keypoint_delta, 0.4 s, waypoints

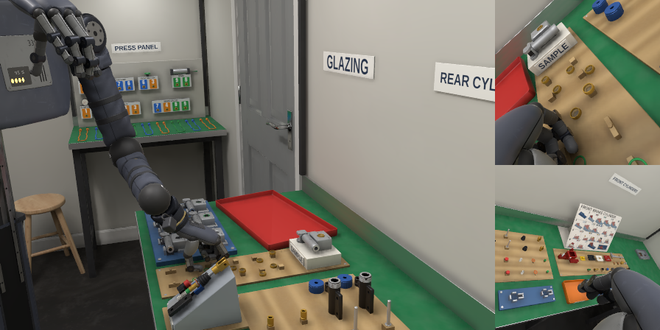R -280 55 758, 0 100 0, 90 0 -44, 96, tips 15 -12 123, 21 106 124, 4 106 125, -13 107 122, -28 104 102. L -117 568 1079, 2 100 1, -96 2 -27, 9, tips 18 -30 107, 18 -64 108, 6 -44 74, -10 -40 66, -22 -39 59. Base. Camera 566, -1 27 96, 100 3 0

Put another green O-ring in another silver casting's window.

R500500500 L500503500507500502493500498t500496500i500508500m500500499r500500499l501500499 B500500500
